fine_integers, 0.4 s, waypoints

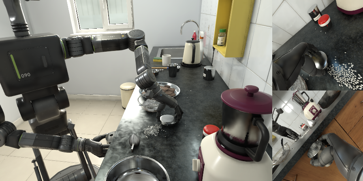R 364 220 854, 3 100 -9, 100 -3 0, 68, tips 15 5 124, 20 88 125, 4 89 125, -13 89 121, -28 89 109. L 490 449 933, 1 -3 -100, -65 -76 2, 72, tips 14 -2 124, 22 -89 125, 4 -89 125, -13 -82 121, -28 -84 109. Camera 980 -40 1410, -76 50 -42, 57 82 -6
36361,22029,85394,-12998,-12578,-11922,6792,1505,540,12410,2034,8779,12530,370,8883,12537,-1255,8924,12139,-2785,8941,10916,49039,44942,93309,29249,-10753,228,7163,1442,-223,12441,2160,-8863,12535,416,-8907,12541,-1275,-8202,12148,-2790,-8365,10890

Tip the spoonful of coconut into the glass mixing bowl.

36362,22050,85413,-12997,-12577,-11922,5297,1579,2702,12284,2026,7585,12528,429,8304,12419,-1211,8528,12141,-2786,8956,10947,48755,43871,92745,29221,-10815,224,5703,1606,-3351,12219,2075,-7070,12433,383,-8029,12466,-1264,-7853,12082,-2789,-8368,10888
